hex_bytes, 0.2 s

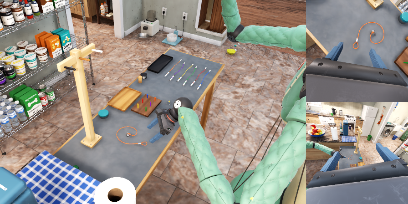R 227 318 1305, -68 24 -70, -73 -37 58, 110. L 18 914 857, -66 74 -9, -14 0 99, 80. Camera 985, 2 64 77, 100 -3 0

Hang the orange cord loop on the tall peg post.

80080080180080080000082E7F88E17F07F4815A1D
